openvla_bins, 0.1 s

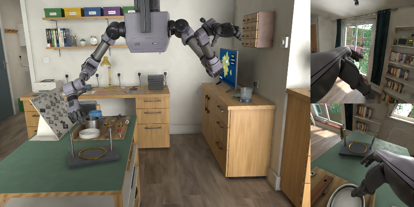R -438 101 1599, 40 86 32, 4 33 -94, 81, tips 15 -2 125, 25 94 126, 5 95 125, -11 40 66, -27 38 60. L 313 -294 1192, -23 76 -60, -71 29 64, 96, tips 15 12 123, 26 -105 124, 5 -106 125, -16 -106 122, -40 -102 103. Base. Camera 607, -2 -97 -24

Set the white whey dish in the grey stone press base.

128 142 134 128 129 129 169 128 131 128 128 125 128 128 125 128 128 128 128 128 128 128 128 128 128 128 128 128 255 128 128 128 128 128 128 128 128 128 128 128 128 128 128 128 128 128 128
